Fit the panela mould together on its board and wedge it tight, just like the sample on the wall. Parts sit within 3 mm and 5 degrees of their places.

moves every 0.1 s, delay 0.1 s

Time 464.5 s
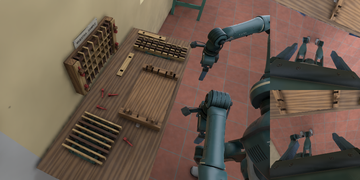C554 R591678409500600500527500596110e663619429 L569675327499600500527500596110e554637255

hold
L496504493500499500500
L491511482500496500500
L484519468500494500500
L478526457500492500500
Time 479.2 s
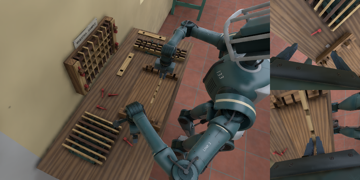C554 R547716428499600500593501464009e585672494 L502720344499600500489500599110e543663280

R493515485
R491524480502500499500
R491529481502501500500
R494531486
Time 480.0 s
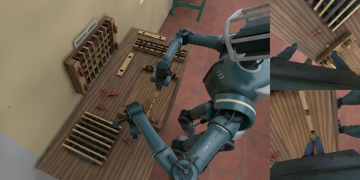C554 R543736419501600503593500463009e579681484 L502720344499600500489500599110e543663280

hold
hold
hold
R500502499
R500505499
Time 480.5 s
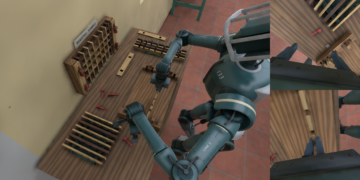C554 R543738419501600503593500463009e580682484 L502720344499600500489500599110e543663280

R499505500
R499503500
R500502500
R501502500500500500500
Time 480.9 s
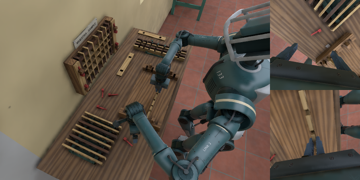C554 R542740419501600502593500463009e580683484 L502720344499600500489500599110e543663280

R500503498
R499503496
R499503497499500501500
R499503499498500501500
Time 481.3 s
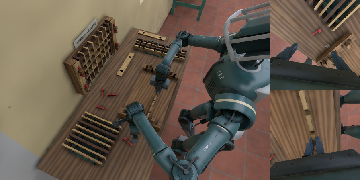C554 R542741418501600502593500464009e579684483 L502720344499600500489500599110e543663280

hold
R499501500
R500500499
R500501499
R500503500499501501500
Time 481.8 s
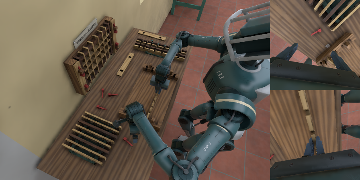C554 R542742418500600501593500464009e580685484 L502720344499600500489500599110e543663280

R500506500
R500509500500500500500
R500512500
R500513500
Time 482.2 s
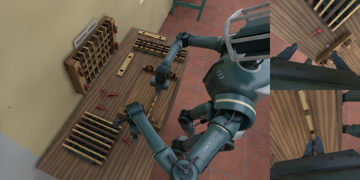C554 R542745418499600500593501463009e581686484 L502720344499600500489500599110e543663280

R500512500
R500510500
R500507500
hold
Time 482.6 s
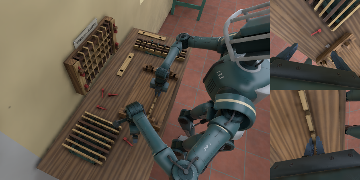C554 R542750418499600500593500463009e581688483 L502720344499600500489500599110e543663280

R500501500
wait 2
R500501500500500500510
R500501500500500500509
hold
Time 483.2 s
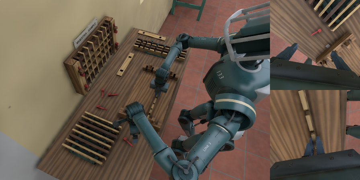C554 R542750418499600500593501463012e581688483 L502720344499600500489500599110e543663280

hold
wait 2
R500485500
R500469503500501500500
R501459517500507500500
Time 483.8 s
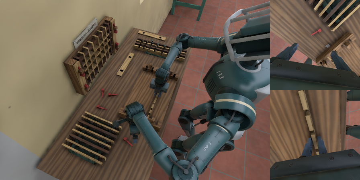C554 R542749418499600500593500463018e581688483 L502720344499600500489500599110e543663280

R503460534500514500504
R504474551500521500500
R505490560500525500500
R506499565500527499500
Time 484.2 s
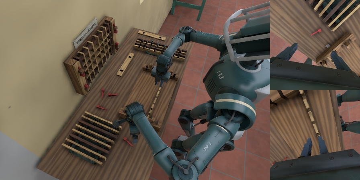C554 R543734430499600500585501447022e587680493 L502720344499600501489499599110e543663280

R506501565500527499500
R506500566500528500500
R506500565500528500500
R506500566500528500500
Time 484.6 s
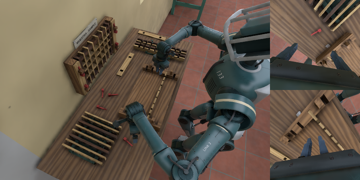C554 R545734457499600500558500419022e604679507 L502720344499600501489499599110e543663280

R505501565501527499500
R505500565501527500500
R506500565501527500500
R506500566500527500500
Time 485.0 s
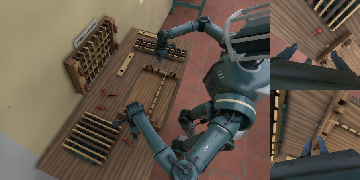C554 R547734485500600500522500402022e618677514 L502720344499600501489499599110e543663280

R505501566500527500500
R505505563501526500500
R505509559501525500500
R504518544501518500500
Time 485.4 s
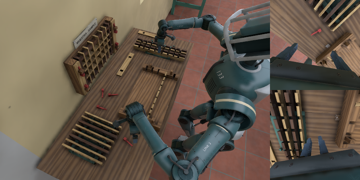C554 R549735512500600500483500401022e625675516 L502720344499600500489499599110e543663280

R502523525500510500500
R501518509500504500500
R500507502
hold
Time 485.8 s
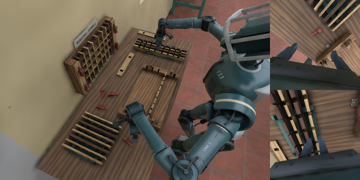C554 R551743525501600499465500406022e625678515 L502720344499600500489500599110e543663280

hold
hold
R499512500
R499523500e497505498
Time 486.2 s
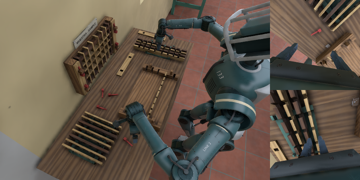C554 R551743525500600500465500406022e625678515 L502720344499600500489500599110e543663280

R500529499e496507498
R500524500
R500516500
hold
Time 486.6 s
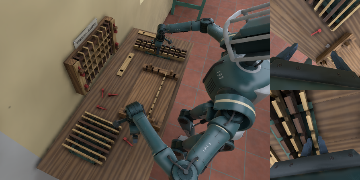C554 R551754524500600500466500406022e624680515 L502720344499600500489500599110e543664280

hold
R500500499501500500478
hold
R500500500500500500500
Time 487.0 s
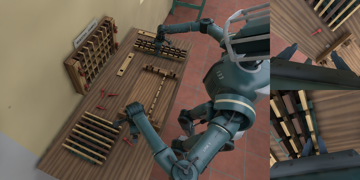C554 R550754524500600500466500406015e624681514 L502720344499600500489500599110e543664280

hold
hold
hold
R500485500
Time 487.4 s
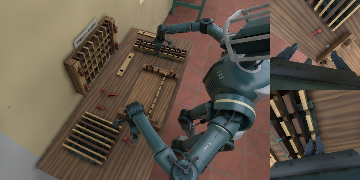C554 R550754524500600500466500406009e624681514 L502720344499600500489500599110e543664280

R500468500
R500449500
R500440499
R498435495500498500500
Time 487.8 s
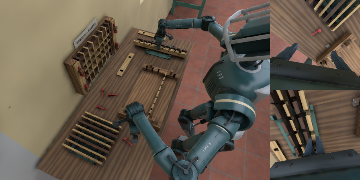C554 R550739524500600501466501406009e625677516 L502720344499600500489500599110e543664280

R495440487500494500500
R489456469500485499500
R483474451500477499500
R479490440500473499500
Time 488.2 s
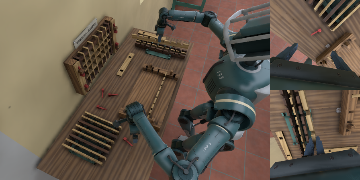C554 R548718516501600501479501402009e624670516 L502720344499600500489500599110e543664280

R479496438499472500500e471500491
R479500439499472499500e470499489
R479500438500471500500
R479501438500471500500
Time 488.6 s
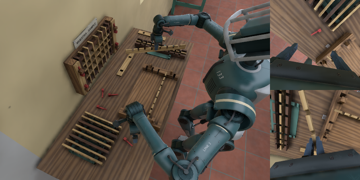C554 R539716490501600501520501402009e613670513 L502720344499600500489500599110e543663280

R479500438500471500500
R479499438500472499500
R478499437500471499500
R479500439500472500500
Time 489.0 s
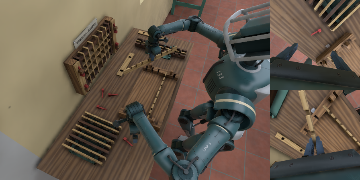C554 R530716464501600502558501419009e596670504 L502720344499600500489500599110e543663280

R479500439500472500500
R479502439500472500500
R480505443500474500500
R485516456500480500500
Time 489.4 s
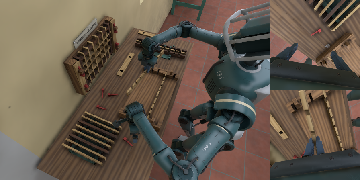C554 R522717439501600503586500449009e580670489 L502720344499600500489500599110e543663280

R491526473500487501500
R496535488
R498537496499498500500
R500536499
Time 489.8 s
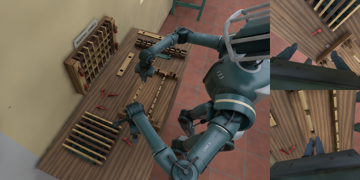C554 R519728428500600503593501463009e574674479 L502720344499600500489500599110e543663280

R500531500500500500500
R501519500
R500507500
hold
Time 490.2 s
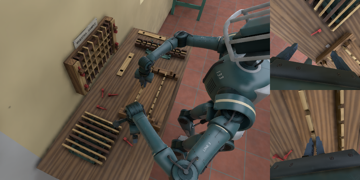C554 R519739428501600503593500464009e575680478 L502720344499600500489500599110e543663280

hold
R500502501
R499505501
R498506501
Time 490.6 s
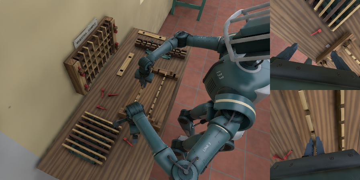C554 R519739428501600503593500463009e575680478 L502720344499600500489500599110e543663280

hold
R500501500
R501502500
R500503498
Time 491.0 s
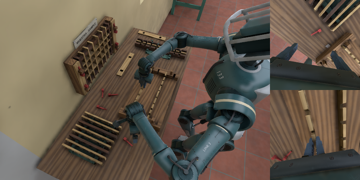C554 R518741428501600502593500464009e575681477 L502720344499600500489500599110e543663280

R499503496500500500500
R498503497499500501500
R499503499498500501500
R499502499
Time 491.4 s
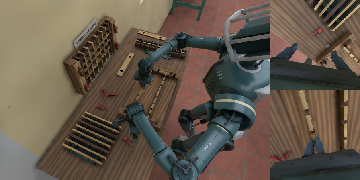C554 R518742428500600502593501464009e575681477 L502720344499600500489500599110e543663280

hold
R500500499
R500501499
R500504500
R500507500499500501500
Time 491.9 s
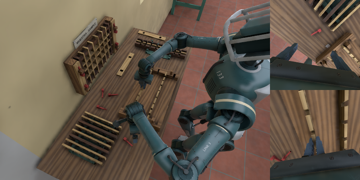C554 R518743428500600501593500464009e575682477 L502720344499600500489500599110e543663280

R500510500
R500511500
R500512500
R500512500
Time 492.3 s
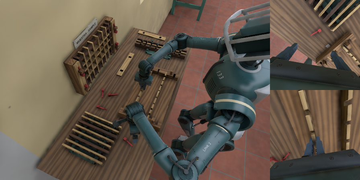C554 R518746428499600500593501464009e576684477 L502720344499600500489500599110e543663280

R500510500
R500507500
hold
R500501500
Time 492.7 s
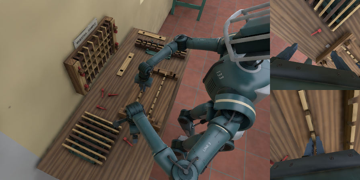C554 R518751428499600500593501464009e576686477 L502720344499600500489500599110e543663280

hold
hold
R500501500500500500510
R500501500500500500509
hold
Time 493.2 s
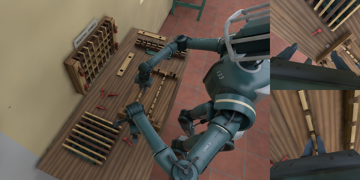C554 R518751427499600500593501464019e576686476 L502720344499600500489500599110e543663280

hold
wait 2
R500484501
R501468504500501500500
R505457518500507500500
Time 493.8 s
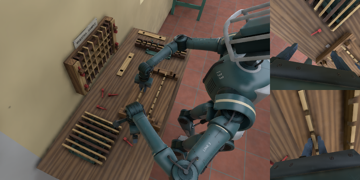C554 R518749428499600500593501464018e576685477 L502720344499600500489500599110e543663280

R512461534500513499506
R518475551500519500500
R522490560500522500500
R523500564500524499500
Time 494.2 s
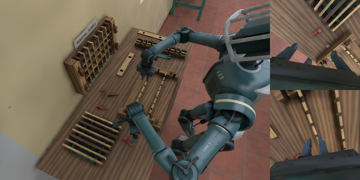C554 R522734440499600500586501449024e582678489 L502720344499600501489499599110e543663280

R523500565500524499500
R523501565500525499500
R523500565500525500500
R523500564500524500500
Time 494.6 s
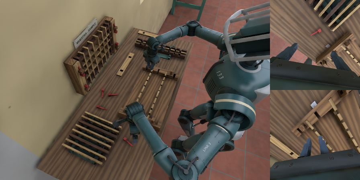C554 R531734467499600500563501423024e598677504 L502720344499600501489499599110e543663280

R523500564500524500500
R523501565500524500500
R522500565500524500500
R523500565500524499500
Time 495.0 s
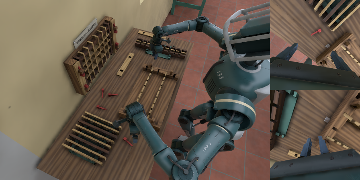C554 R541734494499600500533500405024e615676513 L502720344499600501489499599110e543663280

R523500564500524499500
R523500564501524500500
R523501564501524500500
R522504562501523500500
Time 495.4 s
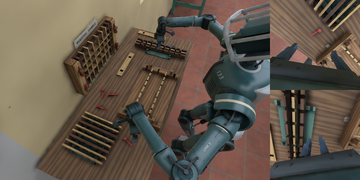C554 R550734521500600500498500400024e626674516 L502720344499600500489499599110e543663280

R520509559500522500500
R515518544500516500500
R509524526501509500500
R503518510501504500500
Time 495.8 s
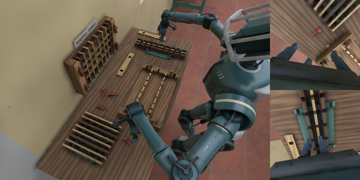C554 R558738545500600499469500405024e628675516 L502720344499600500489499599110e543663280

hold
hold
hold
hold
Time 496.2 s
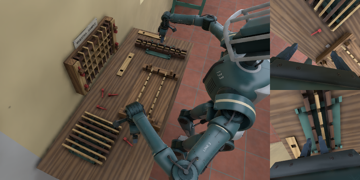C554 R559743547500600500465500406024e627676516 L502720344499600500489499599110e543663280

hold
R500511500
R500523500
R500529499
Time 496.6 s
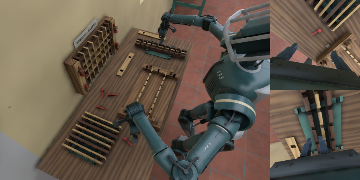C554 R559746547500600500465500406024e627677516 L502720344499600500489499599110e543663280

R500526500
R500516500
hold
hold
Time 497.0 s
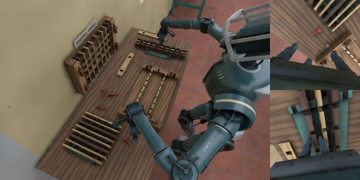C554 R559754547500600500465500406024e625681515 L502720344499600500489500599110e543663280

R500500500500500500476
hold
R500500500
hold
